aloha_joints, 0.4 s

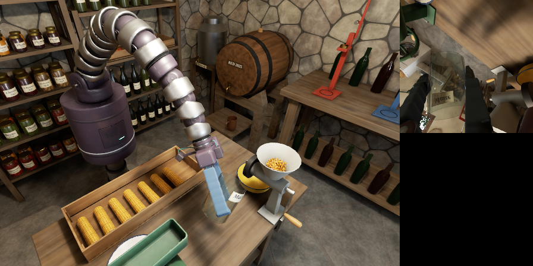R joints -21 18 11 20 -68 5 15, 777 87 214, 58 -4 -81, -58 68 -45, 98. Torso joints 310. Camera 1051 -277 820, -58 54 -60, 68 74 1
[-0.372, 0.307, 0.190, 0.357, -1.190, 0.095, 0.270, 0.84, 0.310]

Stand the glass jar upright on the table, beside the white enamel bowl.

[-0.376, 0.314, 0.289, 0.368, -1.514, 0.034, 0.545, 0.76, 0.310]
